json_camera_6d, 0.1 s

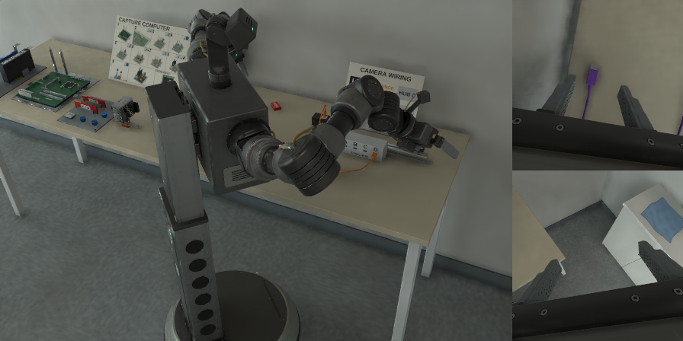R 450 -54 1443, 74 40 54, 51 20 -84, 110. L -65 -423 2598, 40 82 41, -47 57 -68, 61. Base. Camera 1366, -4 -78 -63
{"right": {"position": [0.450, -0.054, 1.443], "rotation": [0.444, -0.894, 0.061, 0.509, 0.195, -0.838], "gripper": 0.110}, "left": {"position": [-0.065, -0.423, 2.598], "rotation": [0.789, -0.079, -0.609, -0.466, 0.569, -0.678], "gripper": 0.061}, "base": [0.000, 0.000, 0.000]}

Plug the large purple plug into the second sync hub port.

{"right": {"position": [0.450, -0.053, 1.442], "rotation": [0.444, -0.894, 0.061, 0.509, 0.195, -0.838], "gripper": 0.110}, "left": {"position": [-0.060, -0.404, 2.609], "rotation": [0.791, -0.074, -0.608, -0.466, 0.570, -0.676], "gripper": 0.053}, "base": [0.000, 0.000, 0.000]}
